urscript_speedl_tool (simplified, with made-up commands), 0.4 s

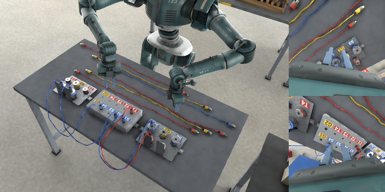R -151 892 873, -2 99 -14, 98 5 18, 26. L 181 917 756, 9 100 -1, 14 -2 -99, 26. Base. Camera 1069, 2 74 67, 100 -3 0

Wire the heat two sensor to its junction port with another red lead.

right: speedl(in_tool([0.239, -0.101, 0.044, 0.12, 0.69, -0.59]), a=5)
right: rq_move(195)
left: speedl(in_tool([0.049, 0.011, 0.049, -0.14, 0.50, 0.48]), a=5)
left: rq_move(196)
set_base([0.000, 0.000, 0.000])
